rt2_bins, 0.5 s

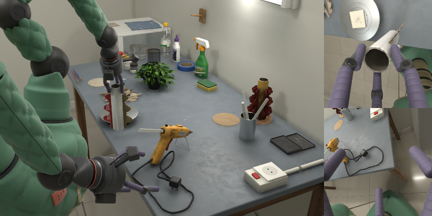R 436 -39 999, 45 75 -48, 86 -51 1, 102. L 106 464 982, -8 35 -93, 95 -24 -18, 46. Camera 736 -713 1574, -31 83 -46, 94 35 0

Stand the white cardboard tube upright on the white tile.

0 128 128 128 128 128 128 0 128 128 136 128 128 128 152
